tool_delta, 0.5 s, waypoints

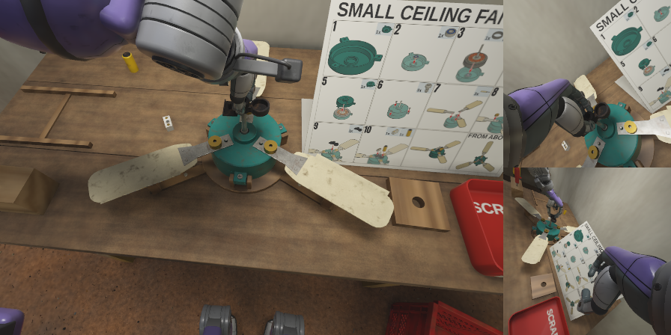R 440 148 164, 1 100 0, -60 0 80, 16, tips 17 25 106, 17 69 108, 6 44 74, -10 40 66. L -16 303 292, -1 100 2, -17 2 -99, 13, tips 15 -33 124, 24 -62 125, 7 -60 125, -10 -44 56. Base. Head 6 61. Camera 471, 0 88 48, 100 0 0

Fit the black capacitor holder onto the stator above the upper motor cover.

R500500500500500500501t500500500i500500500m500500500r500500500 L500500535501499504487t501488497i499508498m500504499r500500500 B500500500 E500500
